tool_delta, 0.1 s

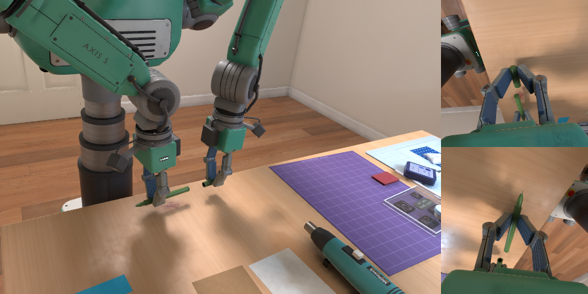R -82 426 560, 4 100 3, -61 0 79, 11. L 34 421 637, -8 100 -6, 61 0 -79, 12. Camera 1213, 5 47 88, 99 -11 0

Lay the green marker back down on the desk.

R520494495500500500489 L501500514500500500488
